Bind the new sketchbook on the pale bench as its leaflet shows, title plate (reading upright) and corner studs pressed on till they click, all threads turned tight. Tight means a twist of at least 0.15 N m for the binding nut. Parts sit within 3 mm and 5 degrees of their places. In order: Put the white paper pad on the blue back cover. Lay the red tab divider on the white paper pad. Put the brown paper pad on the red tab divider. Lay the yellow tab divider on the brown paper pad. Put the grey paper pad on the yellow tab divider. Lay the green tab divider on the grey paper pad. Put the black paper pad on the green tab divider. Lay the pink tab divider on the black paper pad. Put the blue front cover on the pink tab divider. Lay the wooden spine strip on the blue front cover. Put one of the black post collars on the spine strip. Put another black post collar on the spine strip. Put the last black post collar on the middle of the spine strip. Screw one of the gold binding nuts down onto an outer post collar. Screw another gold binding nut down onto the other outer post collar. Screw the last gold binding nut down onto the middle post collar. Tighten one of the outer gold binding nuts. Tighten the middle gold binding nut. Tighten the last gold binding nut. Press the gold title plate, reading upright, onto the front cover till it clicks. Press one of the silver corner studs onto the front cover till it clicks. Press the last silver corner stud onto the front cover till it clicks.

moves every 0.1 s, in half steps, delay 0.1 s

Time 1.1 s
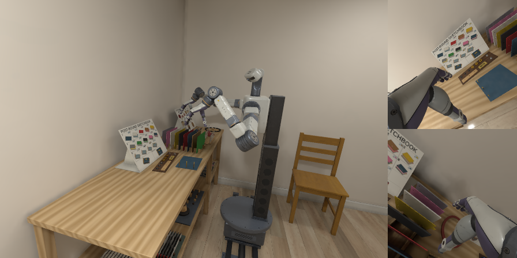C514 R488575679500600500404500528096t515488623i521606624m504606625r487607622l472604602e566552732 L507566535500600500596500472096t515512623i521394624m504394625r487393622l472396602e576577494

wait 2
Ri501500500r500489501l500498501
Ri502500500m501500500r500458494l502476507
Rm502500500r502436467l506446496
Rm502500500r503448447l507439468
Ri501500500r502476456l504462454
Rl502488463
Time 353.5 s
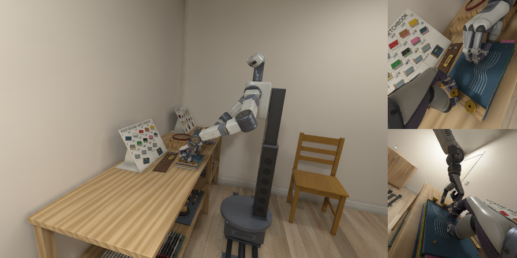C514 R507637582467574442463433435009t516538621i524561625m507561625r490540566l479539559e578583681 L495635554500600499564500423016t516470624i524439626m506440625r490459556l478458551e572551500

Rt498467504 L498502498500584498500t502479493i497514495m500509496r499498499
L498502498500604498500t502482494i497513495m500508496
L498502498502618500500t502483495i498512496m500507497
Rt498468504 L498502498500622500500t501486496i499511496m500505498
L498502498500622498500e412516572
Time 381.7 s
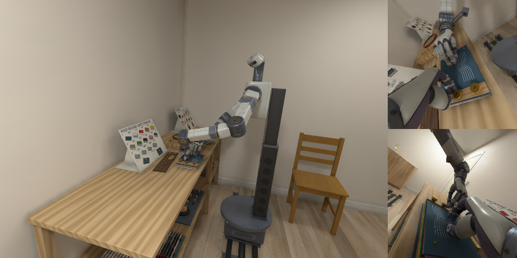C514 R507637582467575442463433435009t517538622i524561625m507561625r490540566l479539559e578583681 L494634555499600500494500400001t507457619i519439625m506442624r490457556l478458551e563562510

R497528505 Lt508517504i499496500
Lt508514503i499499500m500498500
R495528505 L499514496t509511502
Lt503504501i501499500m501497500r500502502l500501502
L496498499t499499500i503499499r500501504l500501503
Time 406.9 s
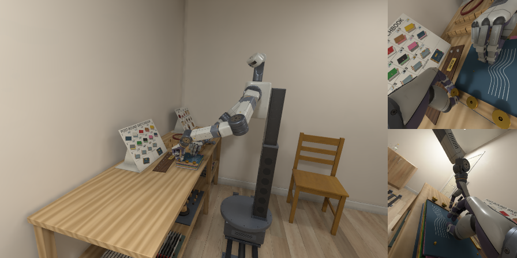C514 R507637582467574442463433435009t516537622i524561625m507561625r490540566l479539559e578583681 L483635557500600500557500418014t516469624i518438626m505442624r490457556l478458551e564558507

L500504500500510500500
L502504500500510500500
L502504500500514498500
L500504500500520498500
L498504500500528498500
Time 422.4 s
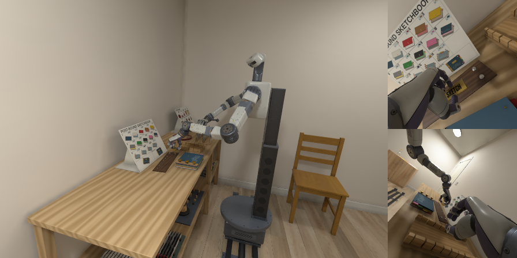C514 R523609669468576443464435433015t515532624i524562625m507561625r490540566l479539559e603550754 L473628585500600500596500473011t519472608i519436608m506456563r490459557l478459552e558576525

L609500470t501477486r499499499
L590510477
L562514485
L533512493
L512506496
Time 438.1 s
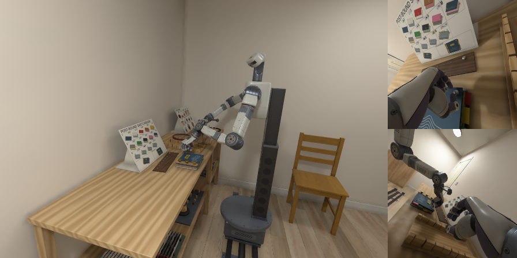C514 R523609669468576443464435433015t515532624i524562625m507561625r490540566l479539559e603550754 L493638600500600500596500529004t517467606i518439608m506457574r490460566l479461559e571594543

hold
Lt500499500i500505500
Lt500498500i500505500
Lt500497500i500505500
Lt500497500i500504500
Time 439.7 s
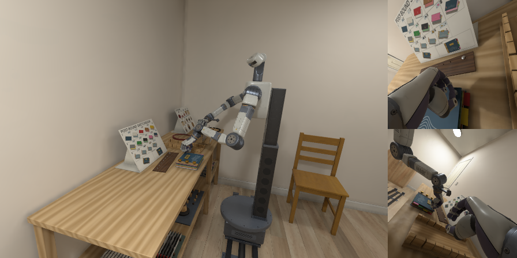C514 R523609669468576443464435433015t515532624i524562625m507561625r490540566l479539559e603550754 L492640600499600501596500529000t517460605i520450606m507456570r490460562l479461556e571594544

L504526497m500500497r500500497l501499498
Lm500500497l500500498
Lm500500497r500499497l500500498
L504524497498500498500m500500497l500500498
Lr500499498l500499498
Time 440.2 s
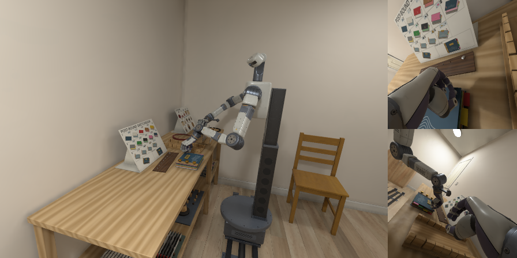C514 R523609669468576443464435433015t515532624i524562625m507561625r490540566l479539559e603550754 L492640600499600501596501529000t517460605i520450606m507456565r490459558l479460553e571594544

Lm500499498r500499498
L504518499
L504506499r499499499
L504494497t502490495r499498499e495496493
L504478497
L498462500t502489494
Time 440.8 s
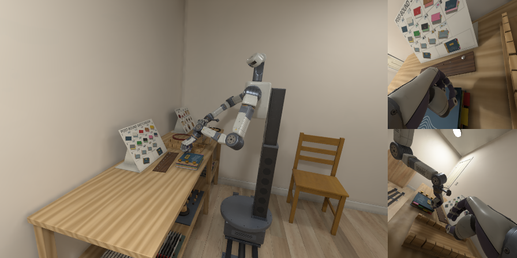C514 R523609669468576443464435433015t515532624i524562625m507561625r490540566l479539559e603550754 L492640600500600500596500529000t517460606i519450607m507455563r490458556l478459551e571594543

L491452505i502509494
L465458511t502490495i502508495r500500501
L427474523t501497497i500501497m500502503r500500503l500500501
L395490532t501507500i499490500m500500506r500501506l501502506
L386498535t500511500i498486500m500501507r500502506l501502505
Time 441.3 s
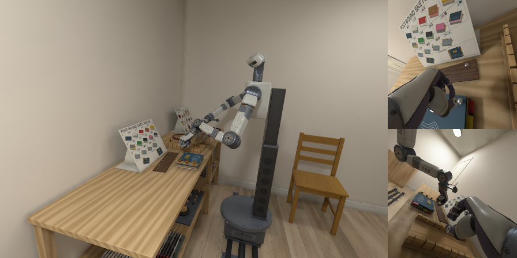C514 R523609669468576443464435433015t515532624i524562625m507561625r490540566l479539559e603550754 L486631602500600500596500529000t517460606i519450607m507456564r490457557l478459551e564592547

L392510532i498488501l500501503e429476565
L405530528t500509501i499491501m499500502r500501502l500500502e440476561
L430548520t500505501m499500504r500500502e461482550
L459558512r500500502
L482548505i500499500m500500503r500500502l500500502
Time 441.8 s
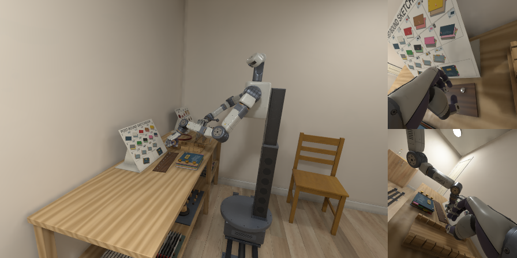C514 R523609669468576443463435433015t515532624i524562625m507561625r490540566l479539559e603550754 L462635610501600500596499529012t518473606i517434608m506457571r490459563l478460557e549588562

hold
L500506500r500501501
L500502500r500501501l501500501
hold
hold
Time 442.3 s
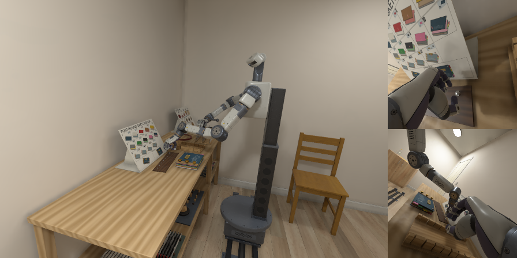C514 R523609669468576443464435433015t515532624i524562625m507561625r490540566l479539559e603550754 L459641610500600500596500529014t518473607i517433608m506457574r490460566l478461559e549587565

hold
hold
L500520498
L498540498
L500544498
L500528500t500495500i500505500
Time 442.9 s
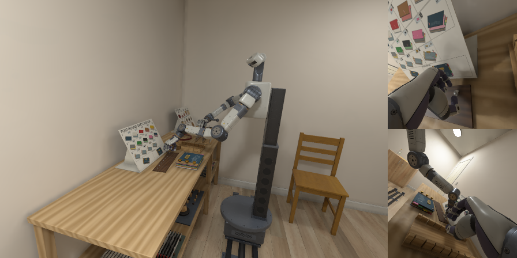C514 R523609669468576443464435433015t515532624i524562625m507561625r490540566l479539559e603550754 L459645610500600500596500529014t518474607i517433608m506457574r490460566l479461560e549588566

L500514500
Li501505500
Li501505500
Lt500499500i501505500
Lt500498499i500505500
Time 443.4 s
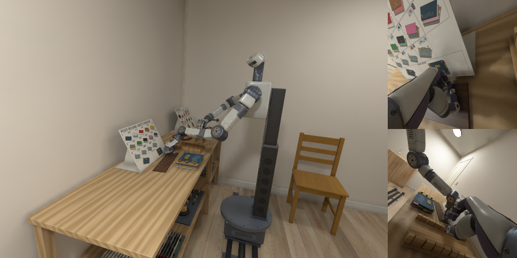C514 R523609669468576443464435433015t515532624i524562625m507561625r490540566l479539559e603550754 L459649610500600500596500529006t518469607i518438608m506457574r490460566l479461560e549588567

Lt500497499i500505500
Lt500501500i500501500
Lt501498498i501503498m500500499r500500499l500500499
Lt501494497i501506496m500500497r500500497l500500497
L502500500t501491495i502508495
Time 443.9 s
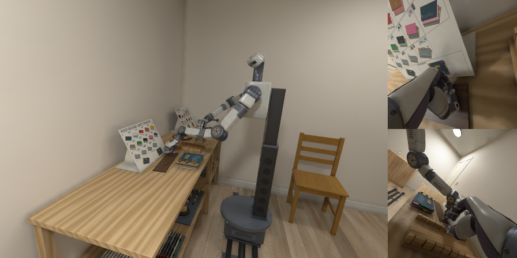C514 R523609669468576443464435433015t515532624i524562625m507561625r490540566l479539559e603550754 L459649610500600500596500529005t518469606i518441608m506457574r490460566l479461559e549588567

L500494500t500492497i501508496m500500497r500500497
L500484500t500492497i501510496m500500497r500500497l501499498
L498474500m500500497l501499498
L500464500m500500497r500500497l501499498
L504454497m500500497r500499497l500500498
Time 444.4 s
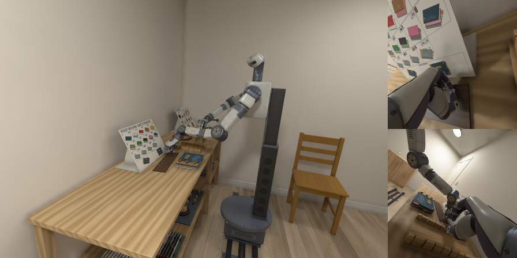C514 R523609669468576443464435433015t515532624i524562625m507561625r490540566l479539559e603550754 L459646610500600500596500529003t518467606i518442608m506457569r490460561l479460555e549588566

L510442497
L533436491i502509494m500500497r500499497l500500498
L560440483e525508448
L593460474
L614484467m500499498r500499499l500499499
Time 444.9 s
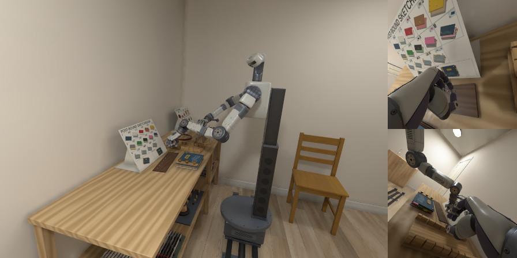C514 R523609669468576443463435433015t515532624i524562625m507561625r490540566l479539559e603550754 L465633609499600500596501529003t518467606i518442608m506456565r490459557l478459553e552589559

L626500463
L626502463e580514428
L628502463m500499500r499499499l500499499e580506428
L630502463e583498429
L628504463e585492433
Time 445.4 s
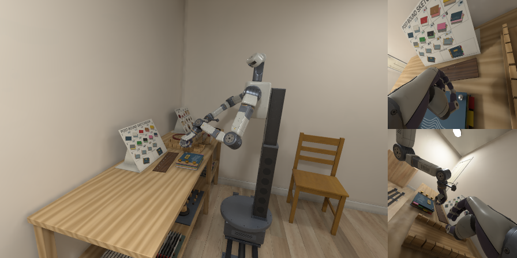C514 R523609669468576443464435433015t515532624i524562625m507561625r490540566l479539559e603550754 L494630600499600500596501529003t518467606i518442608m506455563r490458556l478458551e570593541

L622506464e582488437
L599518473e568488452
L570526482e550490468
L535520491
hold
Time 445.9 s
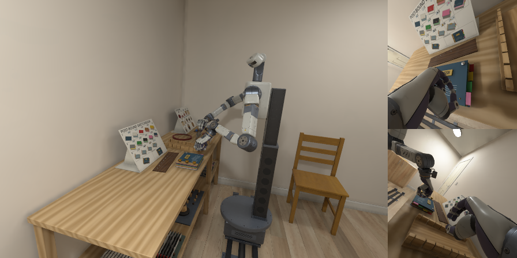C514 R523609669468576443464435433015t515532624i524562625m507561625r490540566l479539559e603550754 L521633592499600500596501529004t518467606i518442608m506455563r489458556l478458551e588590528

L500502500
hold
hold
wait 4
L500516500
L500530500
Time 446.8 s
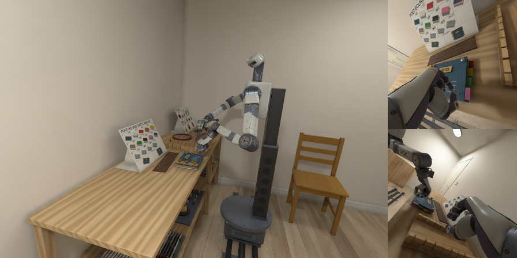C514 R523609669468576443464435433015t515532624i524562625m507561625r490540566l479539559e603550754 L522634592500600500596500529004t518467606i518442608m506455563r489458556l478458551e589590527

L502534500
L500524500
L500516500
L500510500
hold
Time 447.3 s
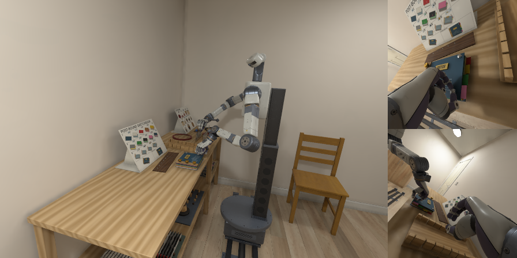C514 R523609669468576443464435433015t515532624i524562625m507561625r490540566l479539559e603550754 L522641592500600500596500529004t518467606i518442608m506455563r489458556l478458551e591591528

hold
L500502500
L500504500
hold
L500504500
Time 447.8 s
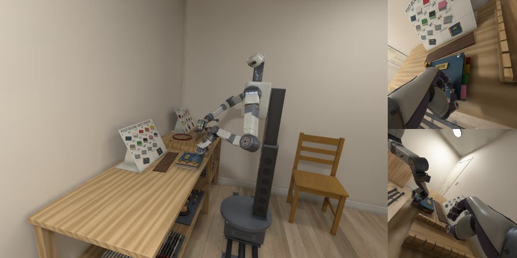C514 R523609669468576443464435433015t515532624i524562625m507561625r490540566l479539559e603550754 L522641592500600500596500529004t518467606i518442608m506455563r489458556l478458551e591591528

L500504500
hold
hold
L500500500
hold
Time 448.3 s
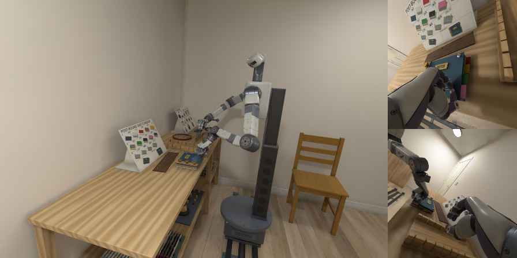C514 R523609669468576443464435433015t515532624i524562625m507561625r490540566l479539559e603550754 L522641592500600500596500529004t518467606i518441608m506455563r489458556l478458551e591591528

hold
hold
Lt500495498i501506497
Lt500499500i500501500
Lt500502500i500498500
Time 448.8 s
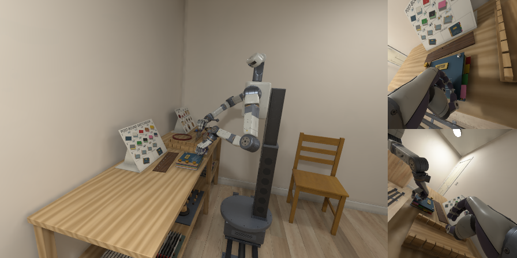C514 R523609669468576443464435433015t515532624i524562625m507561625r490540566l479539559e603550754 L522641592500600500596500529004t518467606i518441608m506455563r489458556l478458551e591591528

Lt500504500i500496500
Lt500505501i500496499
Lt500504500
Lt500501500i499497500m500501505r500500503l501502503
Lm500500506r500501504l501503504
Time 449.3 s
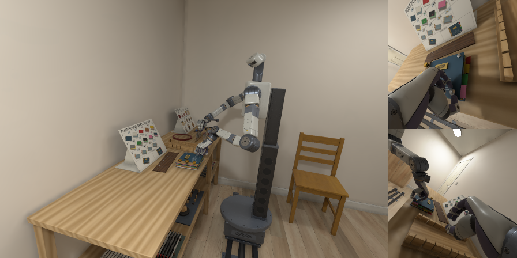C514 R523609669468576443464435433015t515532624i524562625m507561625r490540566l479539559e603550754 L522641592500600500596500529011t517472607i518437607m506455563r489458556l478458551e591591528

L500498500m500500506r501502507l500501504
L500494500m500500506r500500504l501502503
L500488500m500501505r500500504l501502503
L498484500m500500502r500500502l501501503
L498484500m500500502r500500502
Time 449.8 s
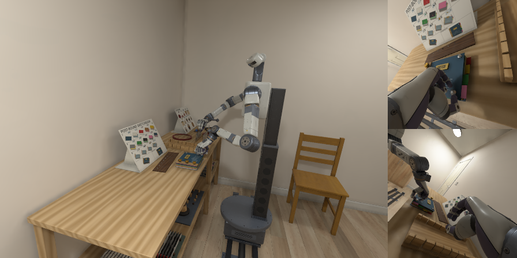C514 R523609669468576443464435433015t515532624i524562625m507561625r490540566l479539559e603550754 L522640592500600500596500529011t518472607i517435608m506456573r490459563l479462557e591591528

Lr500500502
L500496500l500500501
Lm500501501r500501501l500500501
Lr500501501
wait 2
L502504498t500501500i500499500
L501508496
L501512496
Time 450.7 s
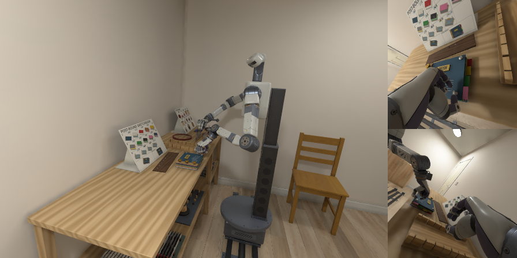C514 R523609669468576443463435433015t515532624i524562625m507561625r490540566l479539559e603550754 L522638592500600500596500529011t518472607i517435608m506457574r490460566l478461559e590591528

L502512498
L502512500
L500510502
L500508502
hold
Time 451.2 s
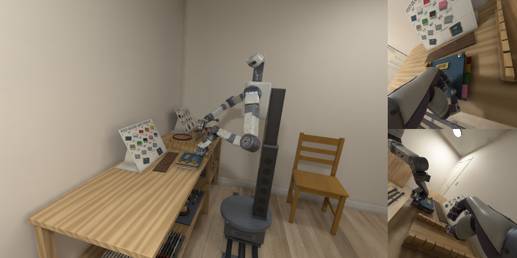C514 R523609669468576443464435433015t515532624i524562625m507561625r490540566l479539559e603550754 L522641591500600500596500529012t518473607i517434608m506457574r490460566l478461559e591591528

hold
Lt500495500i501505500
hold
Li500505500
Lt500498500i500505500
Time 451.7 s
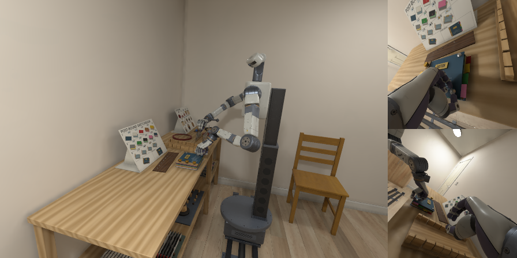C514 R523609669468576443464435433015t515532624i524562625m507561625r490540566l479539559e603550754 L522641592500600500596500529006t518469607i518438608m506457574r490460566l478461559e591591528

Li500505500
Lt500502500i500501500
Lt500500498i500502498m500500499r500500499
Lt501497497i501503497m500500497r500500497l501499498
L500498500t501494497i501505497
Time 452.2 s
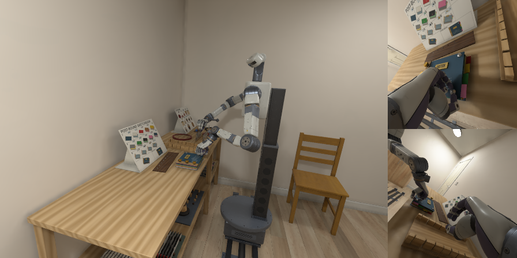C514 R523609669468576443464435433015t515532624i524562625m507561625r490540566l479539559e603550754 L522641592500600500596500529005t517469606i518441608m506457574r490460566l478461559e591591528

L500494500m500500497r500500497l501499497
L498488498t500495499i501506498m500500497r500500497
L491486495m500500497l500500498
L484488490m500500497r500500497l500500498
L477494483m500500497l500500498
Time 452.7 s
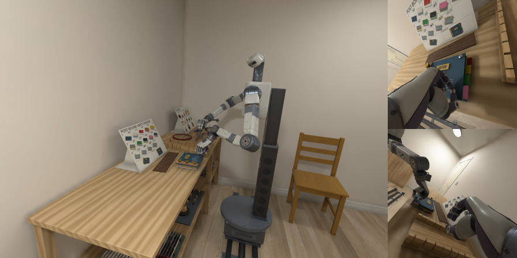C514 R523609669468576443464435433015t515532624i524562625m507561625r490540566l479539559e603550754 L521639591500600500596500529002t518467606i518441608m506457569r490460561l479460555e591590527

L475500479
L477508483m500500497r500499497l500499498
L484514488
L491514493
Lm500499498r500499499l500499498
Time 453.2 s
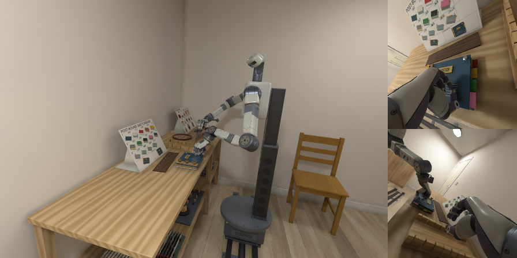C514 R523609669468576443463435433015t515532624i524562625m507561625r490540566l479539559e603550754 L516640587500600500596500529002t518467606i518441608m507457565r490459557l478459552e589589526

L500506500
hold
Lm500499499r499499499
L500502500t500497498i501505498
Lt500499499i500502499r500499500
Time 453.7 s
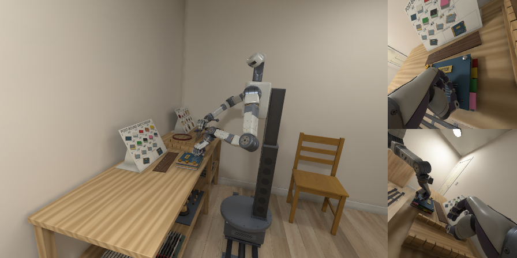C514 R523609669468576443464435433015t515532624i524562625m507561625r490540566l479539559e603550754 L516641587500600500596500529003t518467606i518441608m506455563r490458556l478458551e589589526

Lt500501500i500499500m500501501r501501501
Lt500504500i500497500
Lt500506500i500495500
Lt499507501i499492499m500501505r500501502l500502504
Lt499503501i499495500m500500506r499501506l500501503
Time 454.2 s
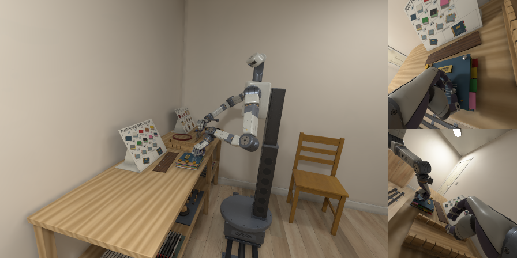C514 R523609669468576443464435433015t515532624i524562625m507561625r490540566l479539559e603550754 L516642587500600500596500529009t518471606i518437608m507456564r491459557l478458551e589589526

Lt499500500m500500506l501502506
L500498500m500500506l501501503
L500492500m500500505r500500502l500500502
L500486500t500501500i500499500r500500502l500500502
L500480500r500500502l500501502e491494493
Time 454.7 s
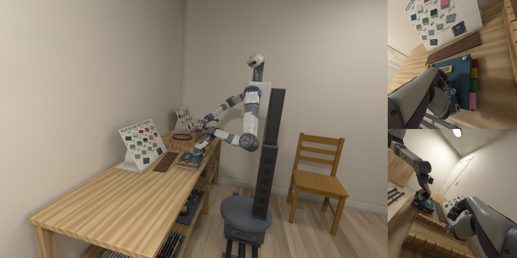C514 R523609669468576443464435433015t515532624i524562625m507561625r490540566l479539559e603550754 L516641587500600500596500529012t517473606i517433608m506457573r490460563l478460556e589589526

L500480500r500500502l501501503
L500486500
Lr500500501
hold
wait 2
L498508500
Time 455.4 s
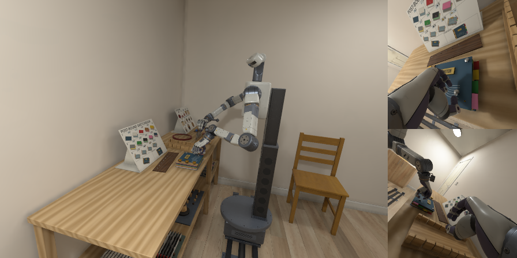C514 R523609669468576443464435433015t515532624i524562625m507561625r490540566l479539559e603550754 L516638587500600500596500529014t517474606i517432608m506456574r490460566l479461560e588588525

L498516500
L500520500
L500516500
L500512500
L500508500
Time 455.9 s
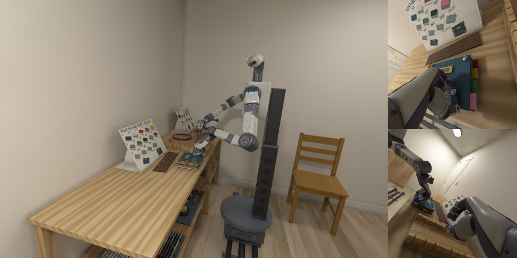C514 R523609669468576443464435433015t515532624i524562625m507561625r490540566l479539559e603550754 L516641587500600500596500529014t517474606i517432608m506456574r490460566l479461560e588589526

hold
hold
Lt500495500i500505500
hold
Li500505500
Li501505500
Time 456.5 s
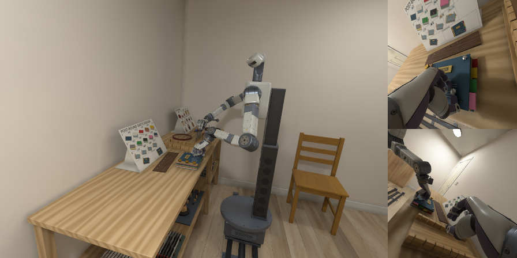C514 R523609669468576443464435433015t515532624i524562625m507561625r490540566l479539559e603550754 L516642587500600500596500529009t517471606i518436608m507456574r490460566l479461560e588589526

Li501505500
Lt501498500i501505500
Lt500497500i500505500
Lt500499499i500502499
Lt501496497i501504497m500500498r500500498l500499498
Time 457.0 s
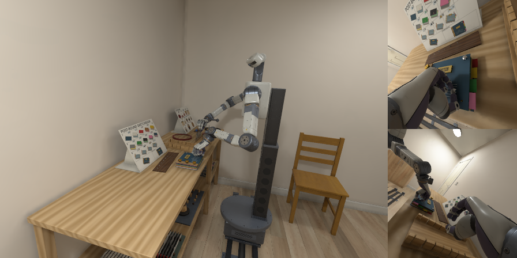C514 R523609669468576443464435433015t515532624i524562625m507561625r490540566l479539559e603550754 L516642587500600500596500529004t518468607i518442608m507456574r490460566l479461560e588589526

Lt501492496i502507495m500500497r500500497l501500497
Lt501492496i502508495m500500497l501500497
L500492500t500491496i501510495m500500497r500500497l501500497
L500486500m500500497r500500497
L502478502m500500497l500500498
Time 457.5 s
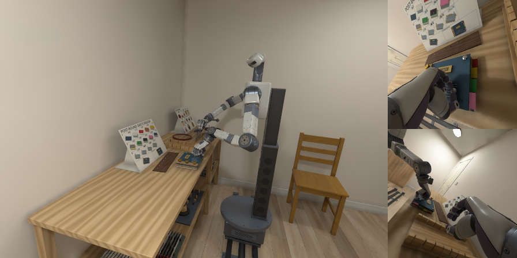C514 R523609669468576443464435433015t515532624i524562625m507561625r490540566l479539559e603550754 L516641587500600500596500529002t518467606i519442608m507456570r490460563l479461556e588589526

L507478505i502510495m500500497r500500497l500500498
L514482512
L521490517m500500497r500499497l500499498
L525496521
L525498521m500500497r500499498l500499498
